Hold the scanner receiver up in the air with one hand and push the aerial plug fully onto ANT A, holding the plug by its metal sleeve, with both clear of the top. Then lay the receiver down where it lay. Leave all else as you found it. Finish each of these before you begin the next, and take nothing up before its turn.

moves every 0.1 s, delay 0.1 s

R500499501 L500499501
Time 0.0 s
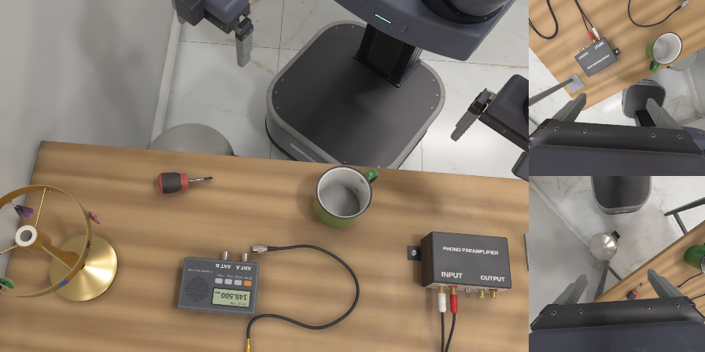C570 R480658364500600500577500436110e491572437 L575648310500600500423500564110e617565372

R499500499500502499500 L494502499499502501500
R498501495500506497500 L485506495499505502500
R496502491500510495500 L474510490498508504500
R495503487501514494500 L466514486498511506500
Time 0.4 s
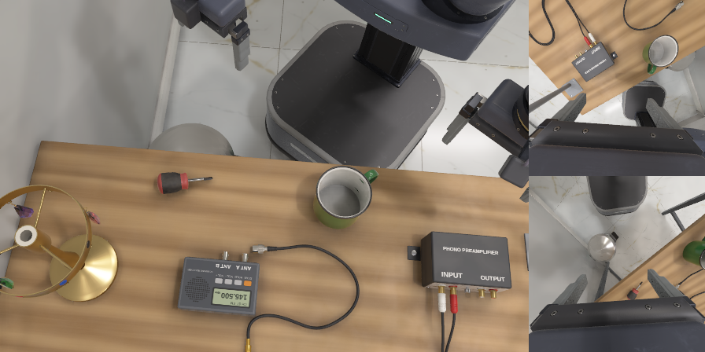C570 R480658362503600500573498432110e491572435 L571650309498600499426499567110e616566371

R495504485501516493500 L459516483497514507500
R495504484500517492500 L456518481497515507500
R494503483500517492500 L454518482496515507500
R494503483500518492500 L454518482496515508497
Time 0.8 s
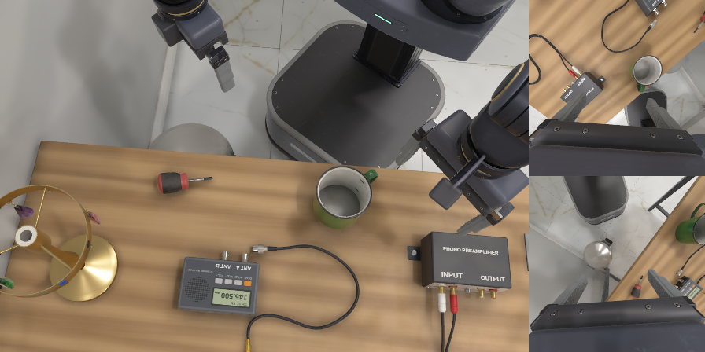C570 R477660355514599499555492417110e488577429 L553658301488599497441495581110e608570361

R494504483501518492500 L454518481496516508500
R494504483501518492497 L454519481496516508496
R494503482500517492500 L455518482497515508500
R494503483500517492500 L454518482497515508500
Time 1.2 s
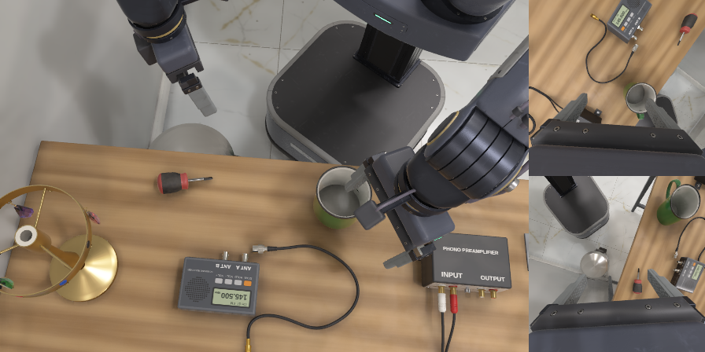C570 R475662347525597496530488405108e485583422 L533666293476597496462494592106e599578349

R494503483500517492500 L455518482496514508500
R494503482500517492500 L455518482496515508500
R493503482500517492500 L455517482496515508500
R494503482500517492500 L456517483496514507497
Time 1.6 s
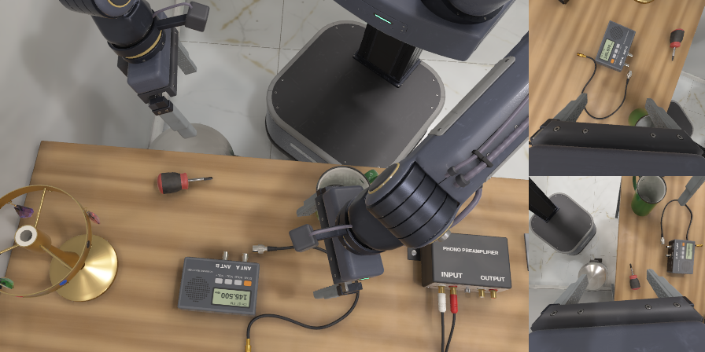C570 R472664339534593489503487401107e481590417 L514674284465594499485495599106e589591338

R494503483501518492500 L459516484497513507497
R493503483501518492500 L465514486497512506500
R493503482500518492500 L473510489497510505497
R493503481500517492500 L480507493498507504500
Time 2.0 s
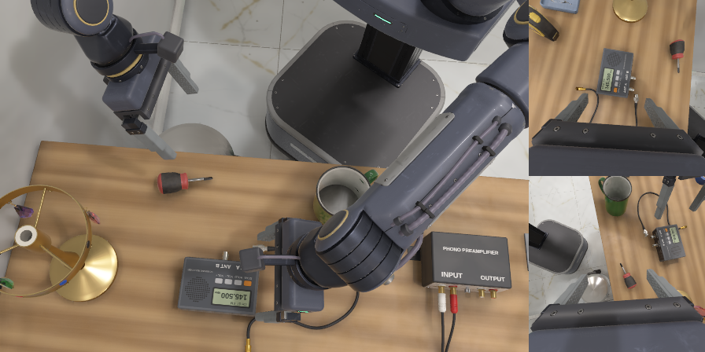C570 R469665331541589480475490404107e479598413 L497681277457590503504499600103e578608330

R494502482500517492500 L489503497
R494503482500517492500 L496501500499501501500
R493502483500516493500
R494502485500514494497
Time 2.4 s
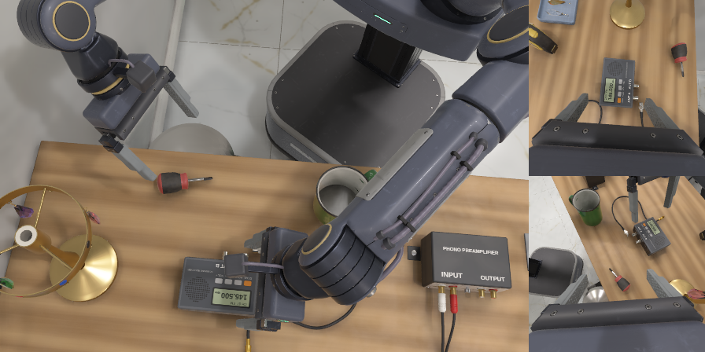C570 R466667323545584470451495413107e476605410 L493683276455589503509500600103e574615329

R495502488500512495500
R497501492500509496500
R498500496500505498500
hold
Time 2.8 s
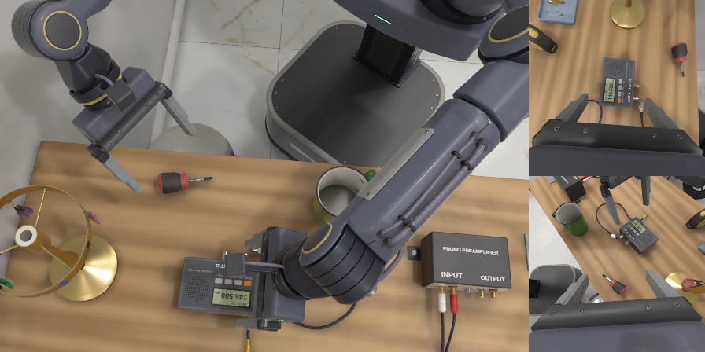C570 R463667318545581463438499422104e475610408 L493683276455589503508501600103e574614329

hold
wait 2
R501499502
hold
hold
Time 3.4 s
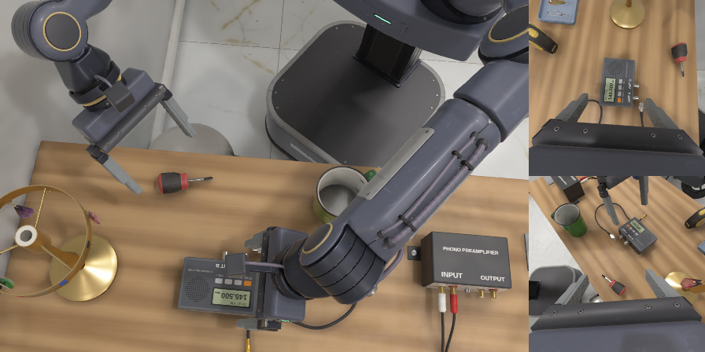C570 R463668317545581463438499422104e475610407 L493683276455589503508501600103e574614329

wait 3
R501499503 L501498502
hold
R501498502
hold
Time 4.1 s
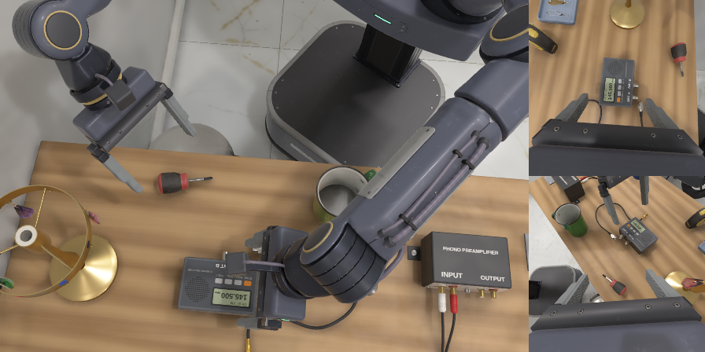C570 R464668318545581463438499422104e475610408 L493683276455589503508501600103e574614329

hold
L497506502
L493514502
L489520502501500500500
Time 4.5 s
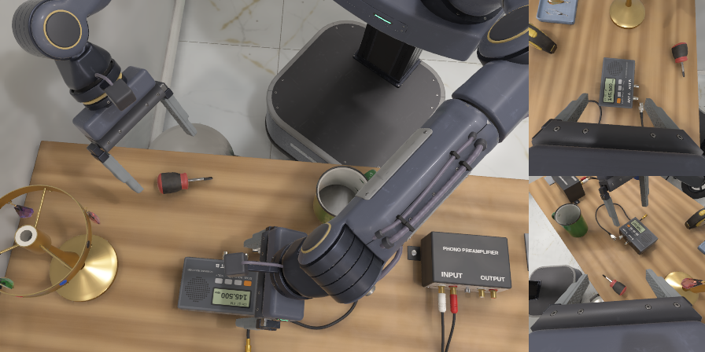C570 R464667318545581463438499422104e475610408 L493684276455589503508500600103e574615329

L489522502501500500497
L489522503
L490519503
L492515502
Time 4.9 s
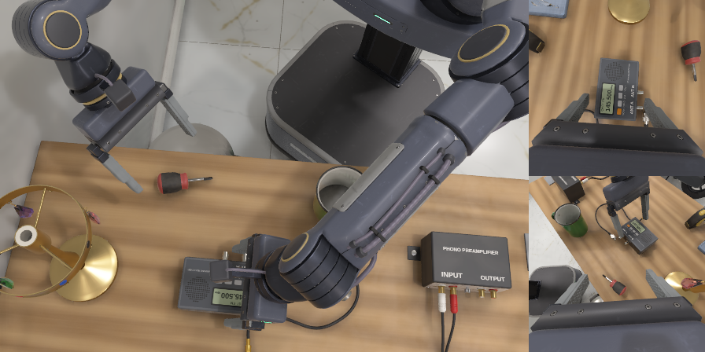C570 R464667318545581463438499422104e475610408 L488694277455589504508499600100e569623329

L495510502
L498504502
hold
L501499501499500500497
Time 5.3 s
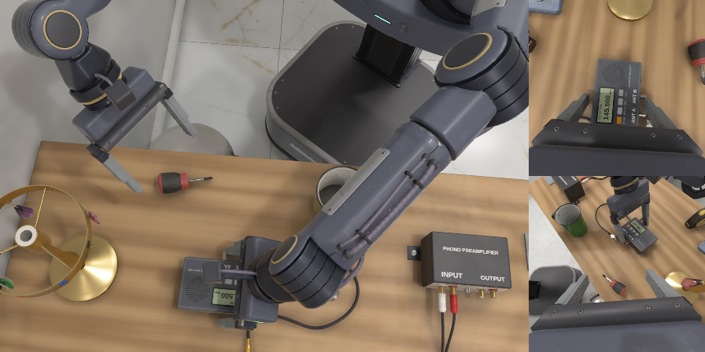C570 R464667318545581463438499422104e475610408 L485698277455589504508499600100e566627329

L501499501500500500460
L501499501500500500460
L500500501500500500460
hold
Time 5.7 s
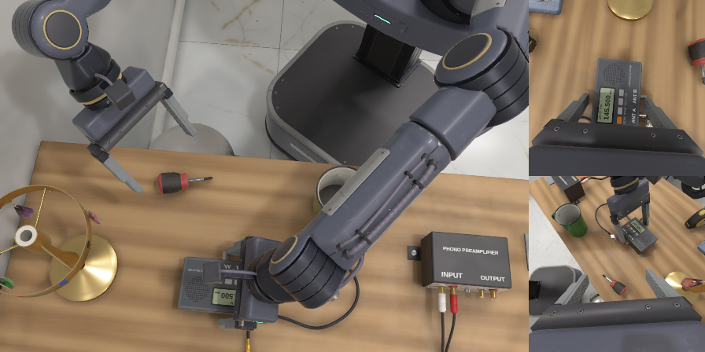C570 R464667318545581463438499422104e475610408 L485698277455589504508500600100e566627329

hold
L501498502500500500460
L501499502500500500460
L501499502500500500490
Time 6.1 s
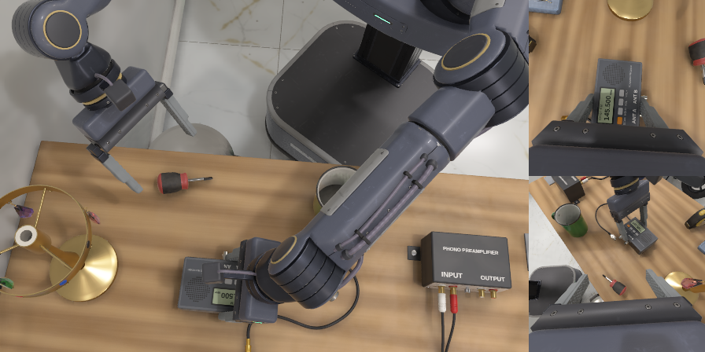C570 R464667318545581463438499422104e475610408 L485698277455589504508500600080e565627329

L501499501500500500490
L501498501500500500490
hold
hold
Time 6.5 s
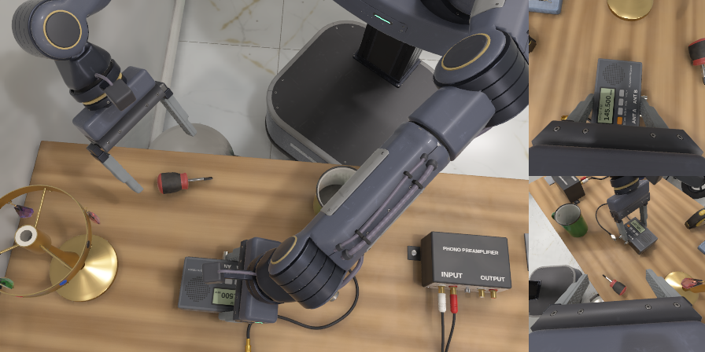C570 R464667318545581463438499422104e475610408 L485698277455589504509500600080e566627329

hold
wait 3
L501498502
hold
hold
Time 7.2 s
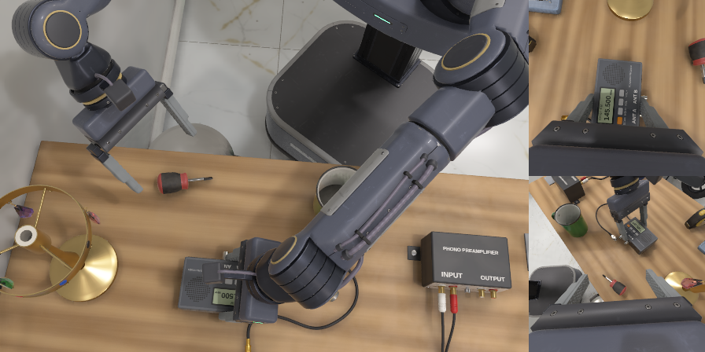C570 R464667318545581463438499422104e475610408 L485698277455589504508499600080e566627329

hold
L501487501
L501475502
L500462505499502500500
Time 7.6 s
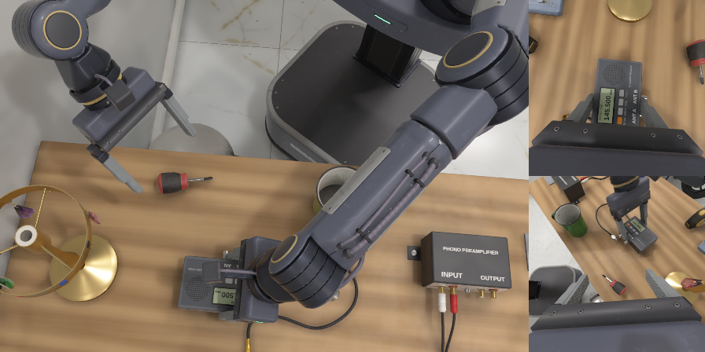C570 R464667318545581463438499422104e475610408 L486695277455589504508500600080e566626329

L498459510499505500500
L495468520500510499500
L493483530500515498500
L492492534499518498500
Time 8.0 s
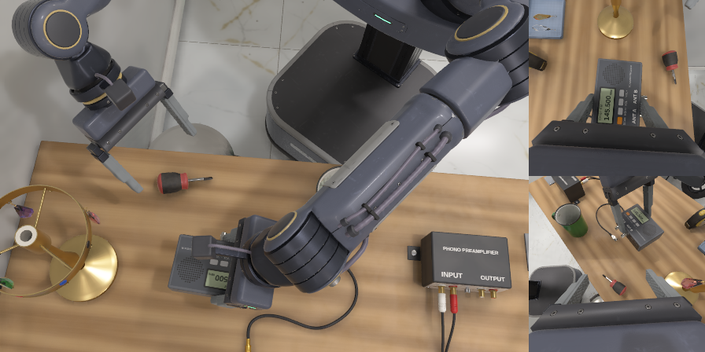C570 R464667318545581463438499422104e475609408 L484681282457590508519500598080e566618331

L492494534499519498500
L493494533499518498500
L492494534499518498500
L494494529499516499500
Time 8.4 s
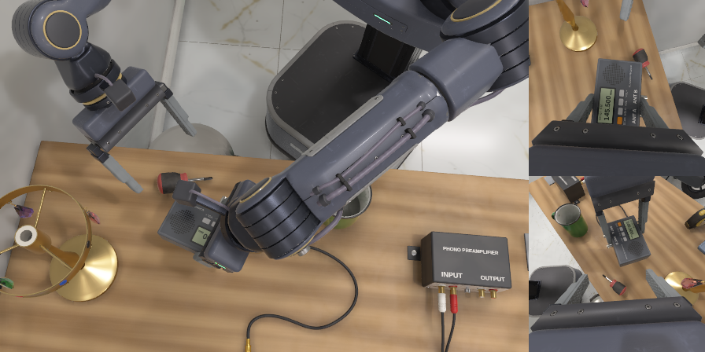C570 R464667318545581463438499422104e475610408 L480679296464592517545501589080e564614334

L495495525500514499500
R501499501 L497497518500510499500
R501499500500499499500 L498498513500506499500
L500498507500503500500
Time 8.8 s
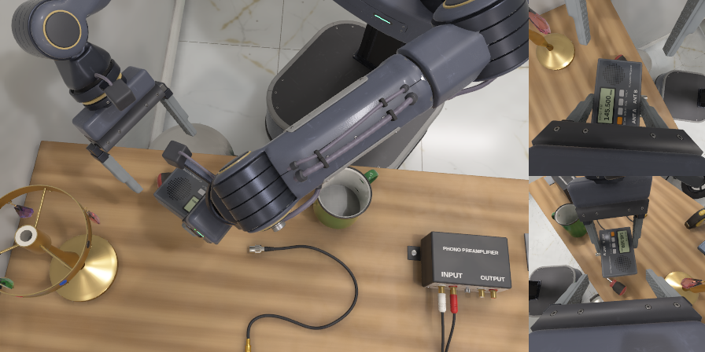C570 R463667318546581463438499422104e475610408 L478678305469592523560500580080e561613336

L500498503
hold
L501498501
R502500501
R505506498499500501500
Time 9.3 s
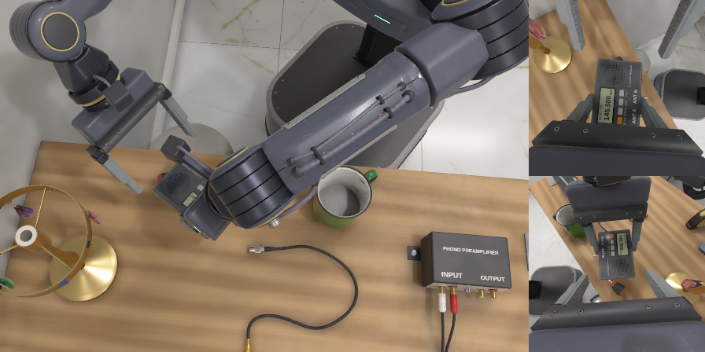C570 R464667317547581464438500421104e475611407 L478678306470592524562500579080e560613337

R510512494
R512516493500500501500
R513519492500500501496
R513519492
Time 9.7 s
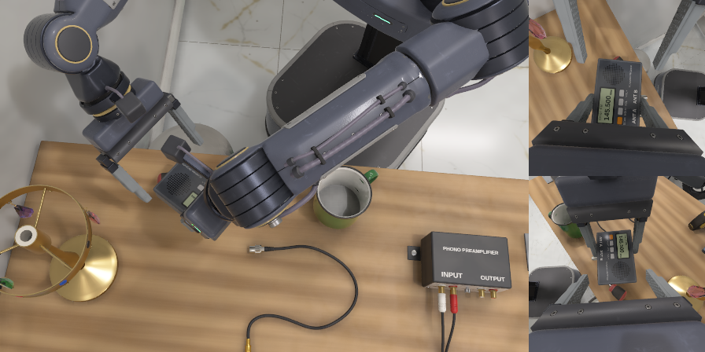C570 R467672315546581463438499421104e476612406 L478678306469592524562500579080e560613337

R512518493500500500494
R509513495
R506510497
R503504499
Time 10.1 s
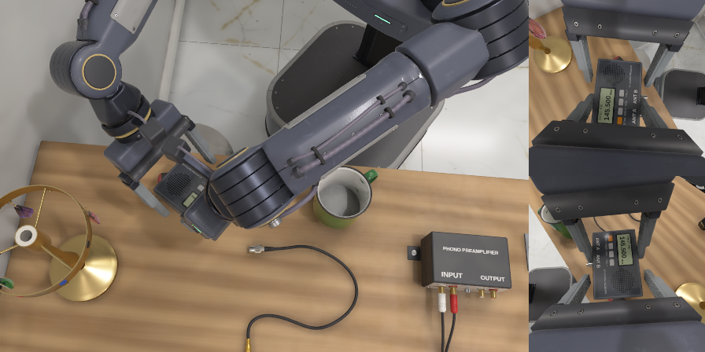C570 R471680312545581464438499421098e478616403 L478678306469592524562500579080e560613337

R502501500
hold
R501499501500500500460
R501499502500500500460
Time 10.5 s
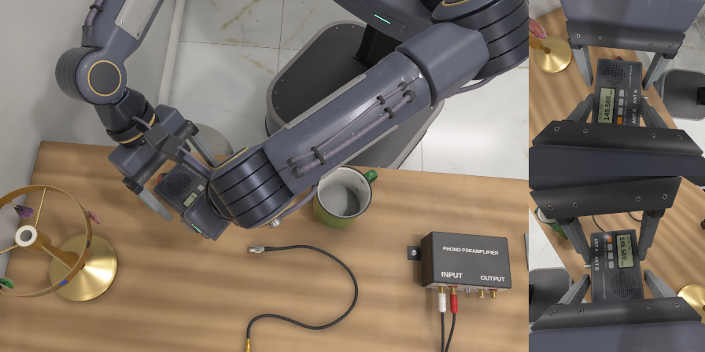C570 R472681311545581463438499421098e478616402 L478678306469592524562500579080e560613337

R501499502500500500460
hold
R500499501500500500460
R500500501500500500490
